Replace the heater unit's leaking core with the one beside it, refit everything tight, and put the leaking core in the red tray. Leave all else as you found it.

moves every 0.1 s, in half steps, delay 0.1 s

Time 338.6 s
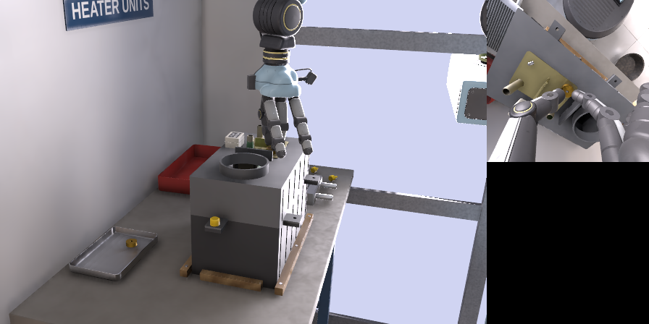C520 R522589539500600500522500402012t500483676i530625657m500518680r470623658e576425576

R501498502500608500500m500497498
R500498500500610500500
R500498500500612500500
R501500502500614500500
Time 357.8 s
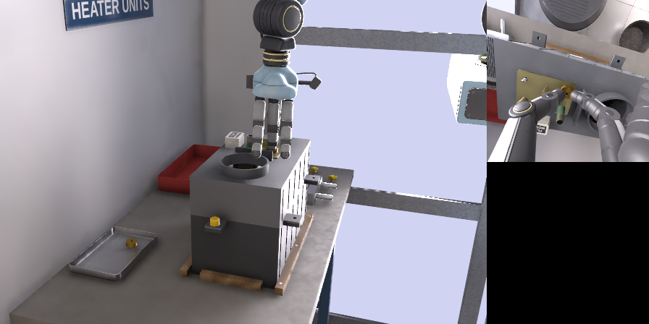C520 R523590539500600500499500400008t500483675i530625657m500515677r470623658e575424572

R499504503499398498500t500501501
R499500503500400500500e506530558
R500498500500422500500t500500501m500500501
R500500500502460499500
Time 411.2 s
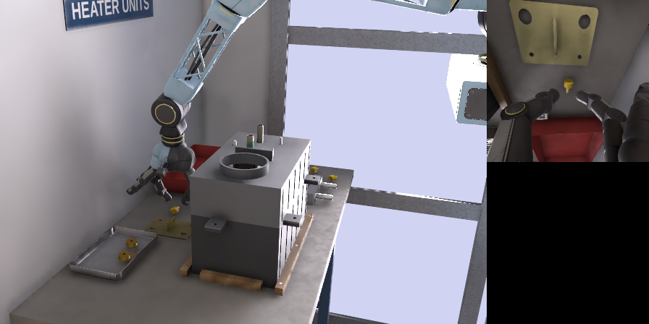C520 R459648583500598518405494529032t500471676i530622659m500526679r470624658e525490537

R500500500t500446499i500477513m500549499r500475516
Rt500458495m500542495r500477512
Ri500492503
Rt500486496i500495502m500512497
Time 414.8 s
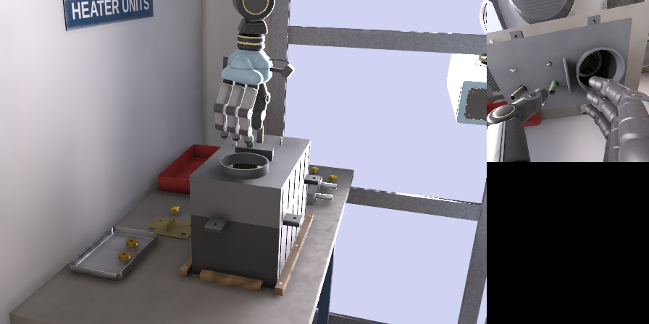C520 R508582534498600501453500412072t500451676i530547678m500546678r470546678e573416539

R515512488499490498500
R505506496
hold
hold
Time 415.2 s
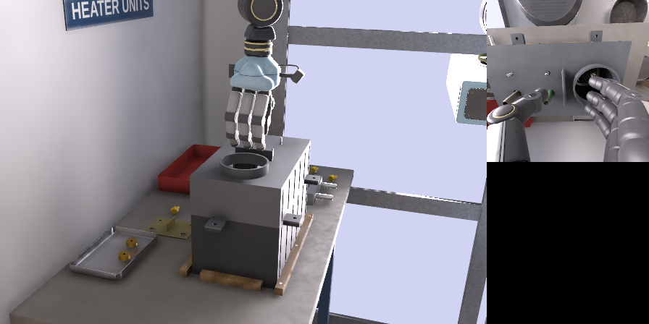C520 R512584531500600500462500408072t500451676i530547678m500546678r470546678e572416539

hold
R497510499
R497522499
R497538497501498497500
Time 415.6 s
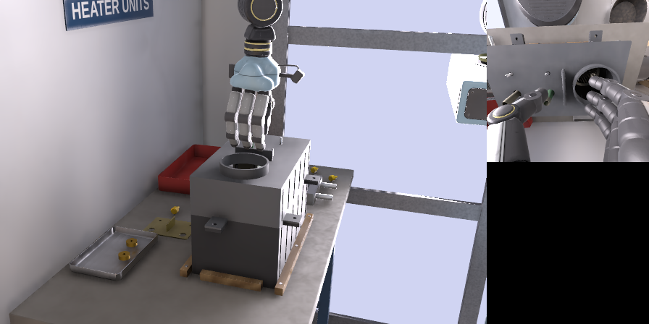C520 R512584531500600500461500408072t500451676i530547678m500546678r470546678e572417539

R497546497
R499542498
R502532499
R503516501
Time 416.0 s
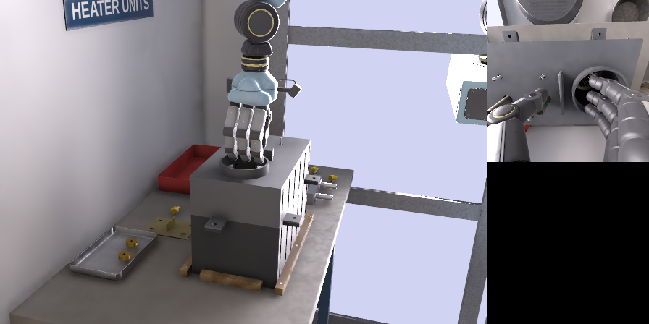C520 R511593530501600500462501407072t500451676i530547678m500546678r470546678e565422538

hold
R500500500
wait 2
Rt500503500i500496500m500496500r500496500
Rt500505500i500495500m500495500r500495500
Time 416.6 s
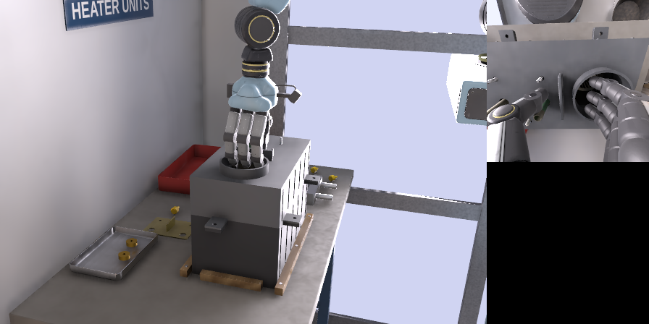C520 R511595530501600500462501407072t500451676i530546678m500546678r470546678e564423538

Rt500505500i500495500m500495500r500495500
Rt500505500i500495500m500495500r500495500
Rt500505500i500495500m500495500r500495500
Rt500505500i500495500m500495500r500495500
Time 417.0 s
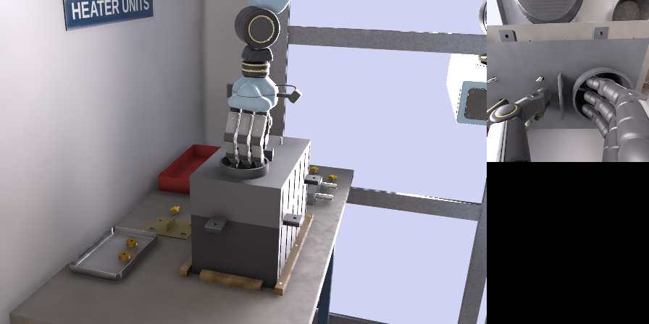C520 R511595530501600500462501407061t500456676i530540678m500540678r470540678e564423538

Rt500505500i500495500m500495500r500495500
Rt500505500i500495500m500495500r500495500
Rt500506500i500494500m500495500r500494500
Rt500506500i500494500m500495500r500494500
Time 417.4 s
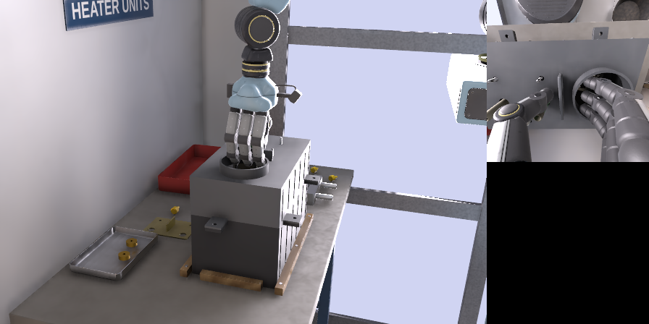C520 R511595530501600500462501407050t500462676i530535678m500534678r470536678e564423538

Rt500506500i500500499m500495500r500500499
Rt500506500i500502500m500495500
Rt500506500m500495500r500501500
Rt500506500m500495500
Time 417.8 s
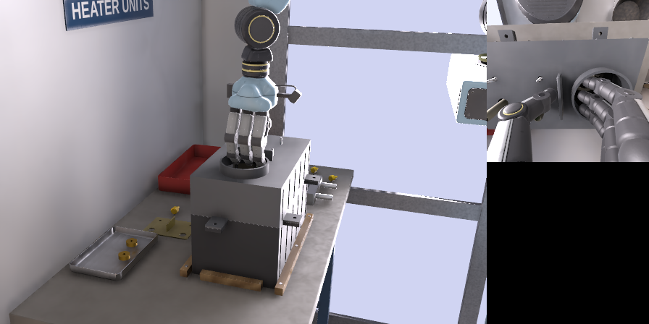C520 R511595530501600500462501407037t500468676i530534678m500529678r470535678e564423538

Rt500506500m500495500
Rt500506500m500495500
Rt500501500m500495500
Rm500495500
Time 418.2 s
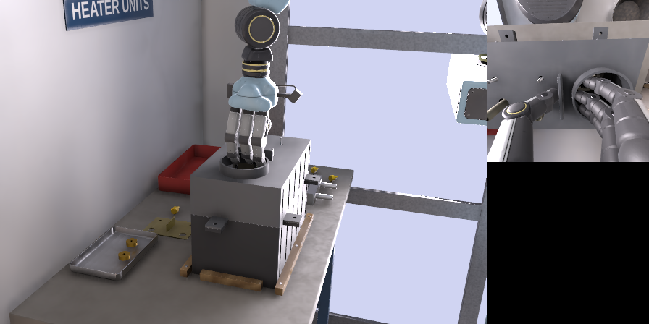C520 R511595530501600500462501407026t500473677i530535679m500523678r470535679e564423538

Rm500495500
Rt500515495i500493498m500494498r500493498
Rt500528488i500486496m500489495r500486496
Rt500537482i500481495m500483493r500481495
R500492500t500535483m500482493r500481495
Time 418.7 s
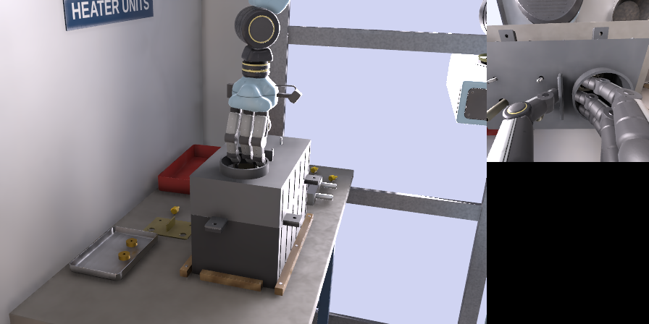C520 R511595530501600500462501407022t500475676i530533678m500520678r470534678e564423538

R500476500
R500454500m500482493
R500436500
R500426500
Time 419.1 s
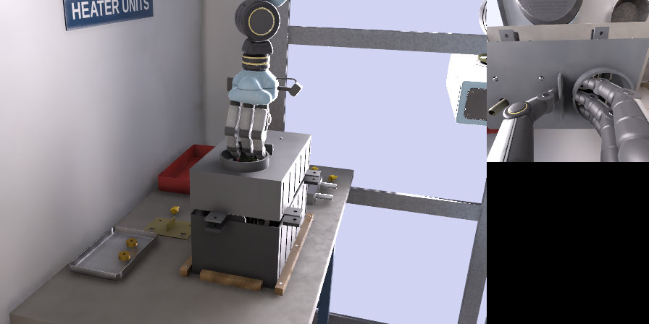C520 R511589530501600500462500407021t500476676i530532678m500520678r470534678e566421539

R501420502
R500420500
R500422500
R500424500
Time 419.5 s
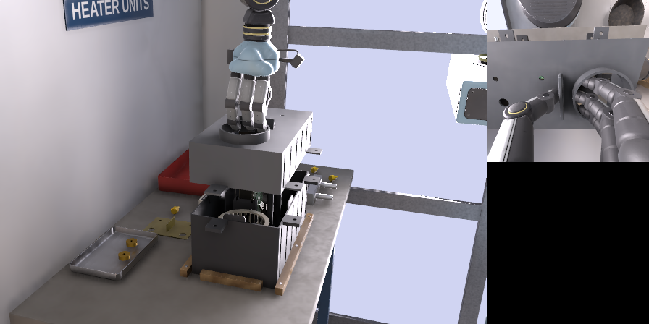C520 R511574530500600500462500407021t500476676i530532678m500520678r470534678e577413539

R501424502
R500422500500502500500
R499420496
R490426485502510499500
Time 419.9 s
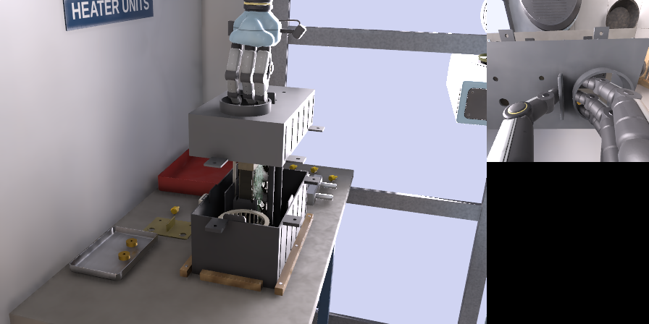C520 R511559530500600499462500408021t500476676i530532678m500520678r470534678e588406539

R478438466502524499500
R467462449502534499500
R462488442502538499500
R462508442500538500500
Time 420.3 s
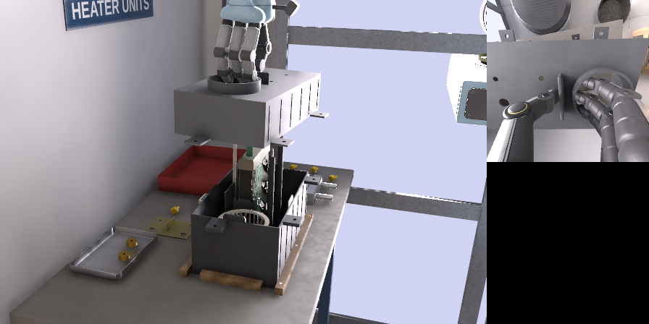C520 R507549523500600500447500415021t500476676i530532678m500520678r470534678e593403535

R462518442500540500500
R463520444500540500500e458524459
R464522441502538499500e459524456
R464522441503538501500e460524458
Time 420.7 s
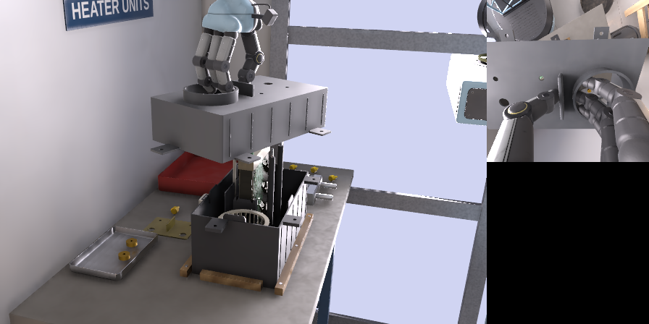C520 R499553511501600500425501433021t500476676i530532678m500520678r470534678e585408529

R464522441501538502500e460526460
R465522443500538500500
R465522443500538500500
R464520441500538500500
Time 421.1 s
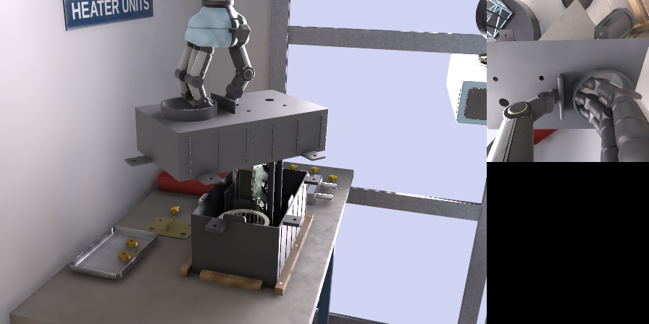C520 R491558499502600500410501456021t500476676i530532678m500520678r470534678e577413520

R464520441501538502500
R465522443500538500500
R463522444500538500500
R465522443500540500500
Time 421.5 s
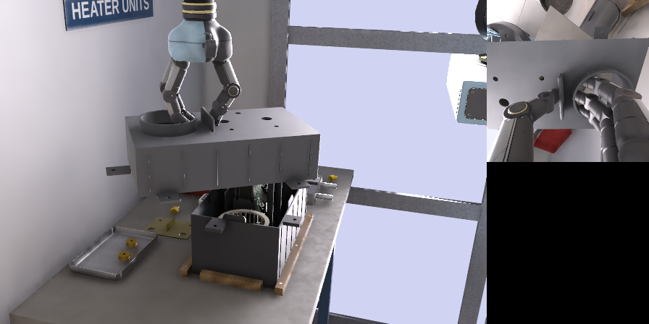C520 R484563488502600500402502482021t500476676i530532678m500520678r470534678e570419511

R465520443501540502500
R466522440500538500500
R464526441498538501500
R463540444498538501500
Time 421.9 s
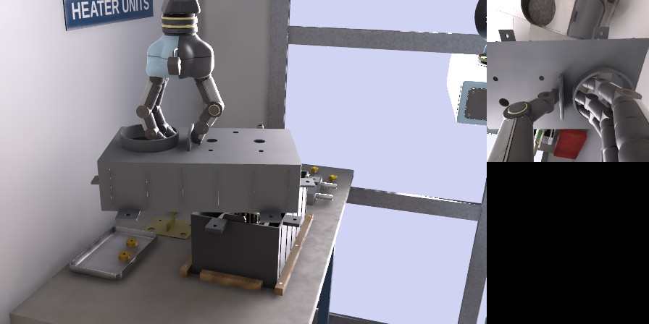C520 R476568476502600500400502510021t500476676i530532678m500520678r470534678e564427502

R465556445500538500500
R470578452500532500500t500533484m500481492
R477598464500522500500
R488610481498514501500
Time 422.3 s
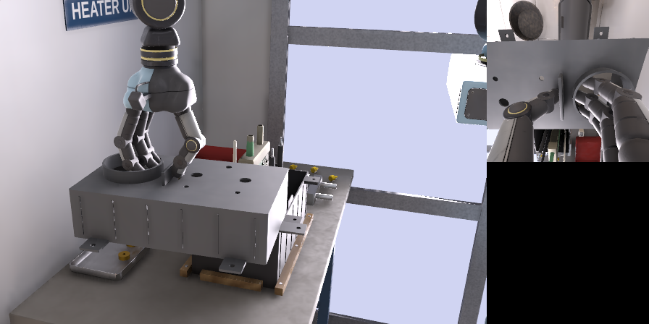C520 R469582465502600500406502534021t500476676i530532678m500520678r470534678e556438492

R497614493
R500616500
R501618502
R501612502
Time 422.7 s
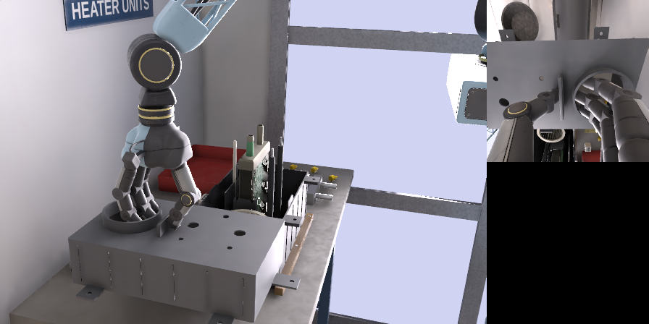C520 R468606464502600499408502538021t500476676i530532678m500520678r470534678e547453487

R503604501
R503588503500498500500
R503566503
R501544502
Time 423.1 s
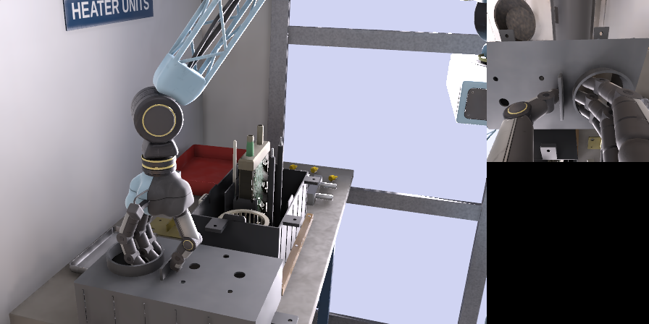C520 R468626464502600499407502538021t500476676i530532678m500520678r470534678e540468485

R501532502
R503522501
R500508500
hold
